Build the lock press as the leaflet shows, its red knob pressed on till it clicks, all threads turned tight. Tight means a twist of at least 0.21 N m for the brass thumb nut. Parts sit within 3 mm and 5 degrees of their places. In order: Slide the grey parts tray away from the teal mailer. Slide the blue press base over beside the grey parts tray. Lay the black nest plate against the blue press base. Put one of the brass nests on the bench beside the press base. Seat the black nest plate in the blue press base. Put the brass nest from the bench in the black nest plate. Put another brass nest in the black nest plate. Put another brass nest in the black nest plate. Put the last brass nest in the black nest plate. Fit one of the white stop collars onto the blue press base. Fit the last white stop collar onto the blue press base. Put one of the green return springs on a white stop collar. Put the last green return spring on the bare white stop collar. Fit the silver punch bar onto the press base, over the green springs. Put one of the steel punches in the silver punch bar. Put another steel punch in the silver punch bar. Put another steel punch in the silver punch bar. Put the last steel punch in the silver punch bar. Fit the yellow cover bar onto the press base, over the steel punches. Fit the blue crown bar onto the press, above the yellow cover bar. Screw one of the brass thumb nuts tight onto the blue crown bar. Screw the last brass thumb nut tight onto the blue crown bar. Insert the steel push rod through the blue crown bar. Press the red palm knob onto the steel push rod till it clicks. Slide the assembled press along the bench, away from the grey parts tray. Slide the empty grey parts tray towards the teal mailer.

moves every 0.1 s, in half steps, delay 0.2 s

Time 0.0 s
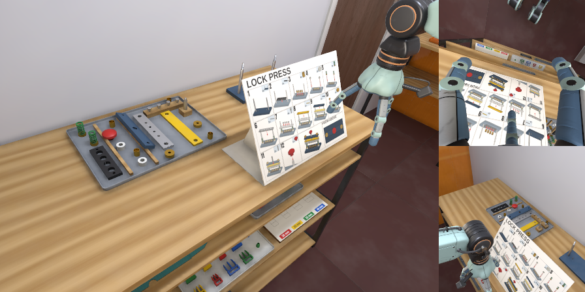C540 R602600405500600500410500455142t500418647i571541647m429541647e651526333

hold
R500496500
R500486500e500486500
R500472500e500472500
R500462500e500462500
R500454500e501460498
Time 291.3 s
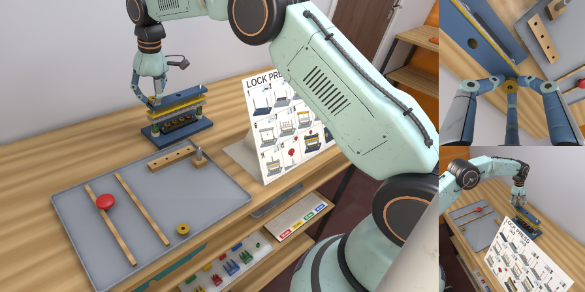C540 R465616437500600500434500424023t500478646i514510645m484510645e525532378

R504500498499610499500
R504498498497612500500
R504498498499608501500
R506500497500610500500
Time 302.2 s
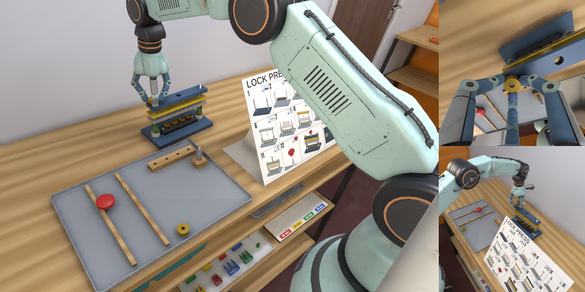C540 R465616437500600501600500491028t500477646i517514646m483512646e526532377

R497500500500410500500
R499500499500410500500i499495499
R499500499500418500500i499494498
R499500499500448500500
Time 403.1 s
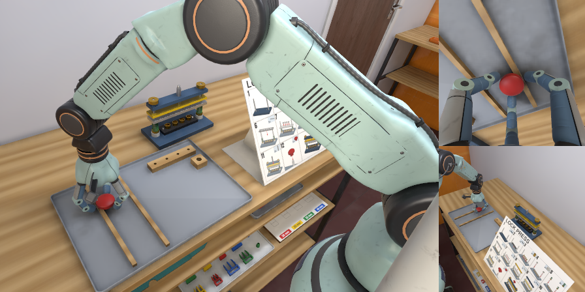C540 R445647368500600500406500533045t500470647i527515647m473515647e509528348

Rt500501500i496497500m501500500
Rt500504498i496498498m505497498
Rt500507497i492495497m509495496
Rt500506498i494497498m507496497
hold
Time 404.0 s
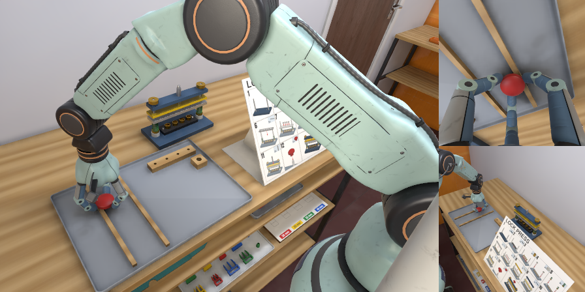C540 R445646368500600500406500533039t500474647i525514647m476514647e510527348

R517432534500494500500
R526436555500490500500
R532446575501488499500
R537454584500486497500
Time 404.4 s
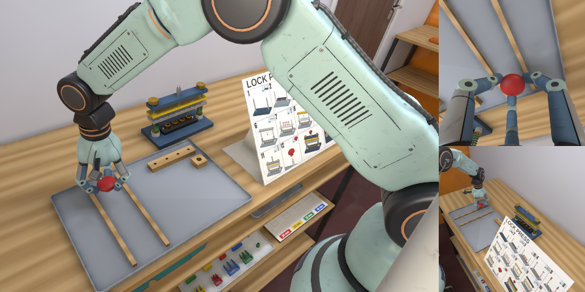C540 R449632376499600500404499528039t500474647i524514647m476514647e516519350

R537460587499484499500t500506498i494496497m507496497
R537462590500484500500i493495497m508495497
R539464589501484499500t500507498i492495497m509495497
R537462587501484499500t500507497
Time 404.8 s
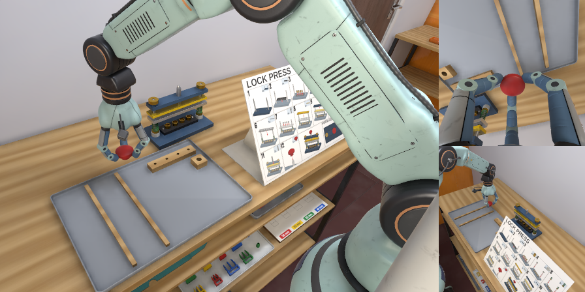C540 R457623395500600500401500517039t500474647i524514646m476514647e523516357

R539462589501484499500
R539462589501484499500
R539462589500484500500
R537462590500484500500t500506498i493496497m507495497
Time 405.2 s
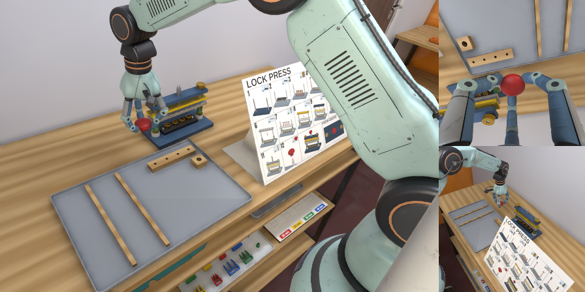C540 R465614414500600500400500505039t500474646i524514646m476514647e528516365

R539462589501484499500t500505499i494496498m506495498
R539464589501484499500i494497498m506496498
R537464587501486499500
R534464585501486499500
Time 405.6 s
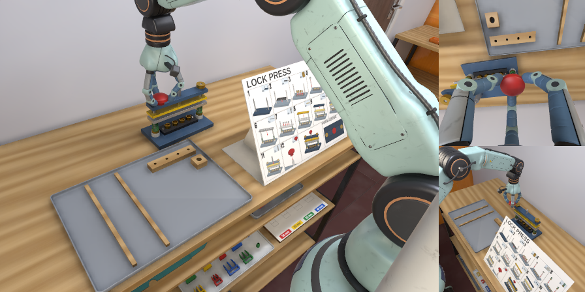C540 R474606433501600500400501493039t500473647i524514646m476514647e532520373

R532470578501486499500i493496497m507495497
R526486558500490500500t500507497i492495497m508495497
R519502541500492500500m509495497
R508520521
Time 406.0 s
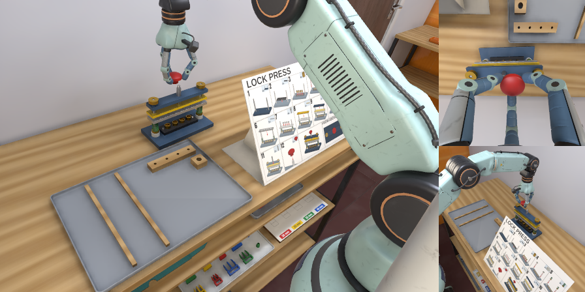C540 R481600450501600500401501483039t500474647i524514646m476513647e534528382

R502530507
R500522500
R500508500
hold
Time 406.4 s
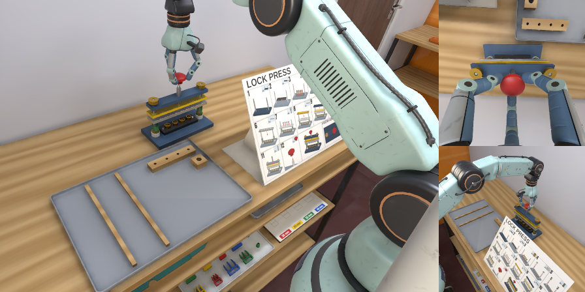C540 R482605453501600500402501481039t500474646i524514646m476514647e534531384

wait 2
R499502499
R497504500
R499508501
R500510500
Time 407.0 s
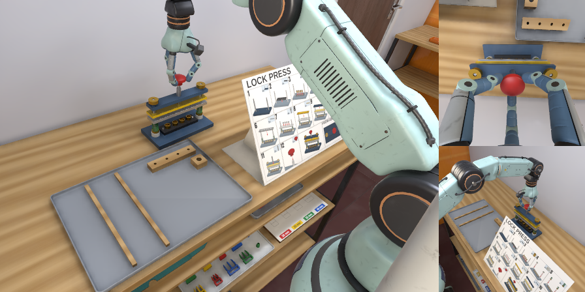C540 R482605452501600500402501481039t500474646i524514646m476514647e534531384

R500512500
R500510500
R500508500
hold
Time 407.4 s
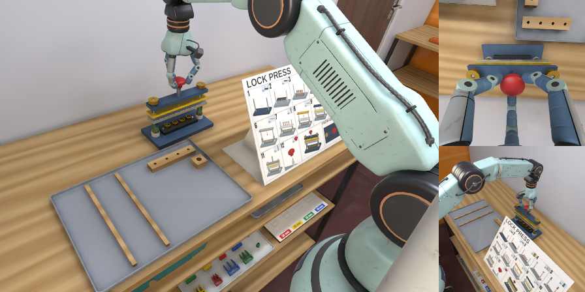C540 R482608453501600500402501481039t500474646i524514646m476514647e534531384

R500500500499500499500
hold
hold
R500506500t500508497i490493496m511494495
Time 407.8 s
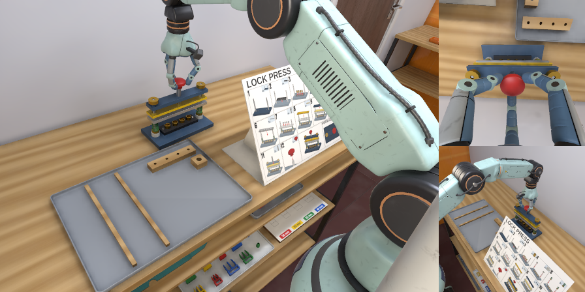C540 R482608453502600499402502481039t500474646i524514646m476514647e534532384

R500514500t500514495i484490493m518490492
R500518500t500517494i480488491m521488490
R500522500t500517493
R500526500
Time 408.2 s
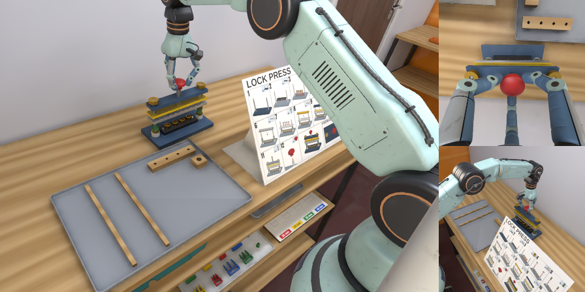C540 R482609453502600500402501481038t500474646i524514646m477513646e534532385

R500528500
R500532500
R500534500
R500532500
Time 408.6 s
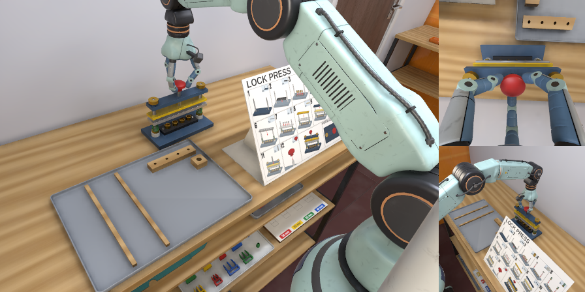C540 R482611453501600500402501481037t500475646i524514646m477514646e533533385

hold
hold
R499518501t500514495i483490493m518489492
R499508501t500512496i484491494m516491494
R500500500t500511496i486492495m515491494
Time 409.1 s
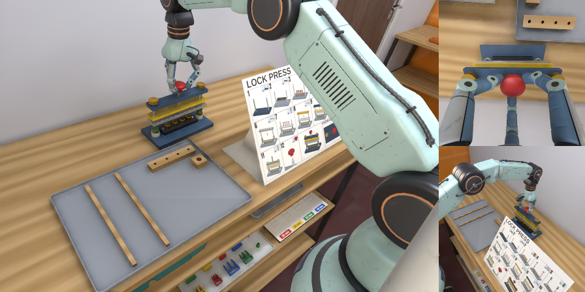C540 R482611452501600500402501481037t500475646i524514646m477514646e533533385

R500492500i487492495m514492495
R500488500t500510496i487493495m513492495
R500482500i488493495m513493495
R500474500t500510497i488493496m512493495
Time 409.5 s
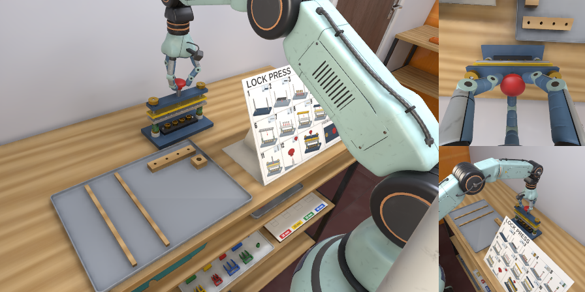C540 R482608453502600499402502481038t500475646i524514646m477514646e534532384

R500474500t500509497
R500484500i489493496
R500494500
hold
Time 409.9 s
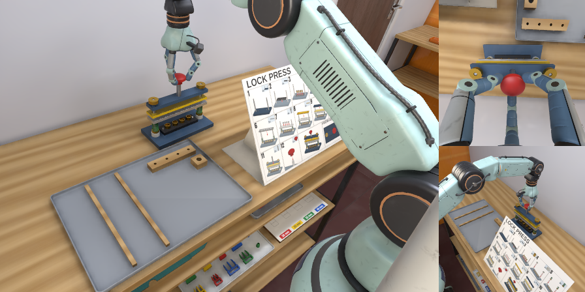C540 R482604453502600499402502481038t500474646i524514646m477514646e534531384

hold
hold
R500512500
R500522500
R500524500
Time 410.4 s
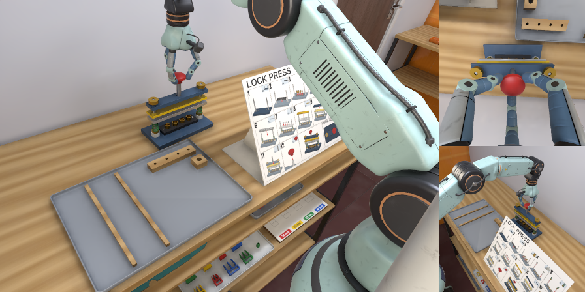C540 R482604453502600499402502481038t500474646i525514646m477514646e534531384

R500518500
R500510500
hold
hold
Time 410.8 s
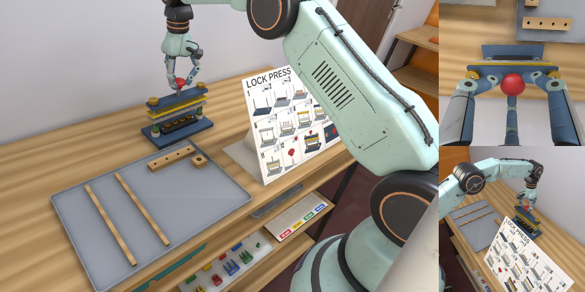C540 R482608453502600499402502481038t500474646i525514646m477514646e534532385

Rt500507498i491495497m509495497
Rt500502499i497498499m503498499
Rt500499500i501501500m499501500
Rt500497500i503502500m497502500
Rt500495500i504502500m496502500
Rt500483500i513508500m487508500
Rt500486500i510506500m489506500
hold
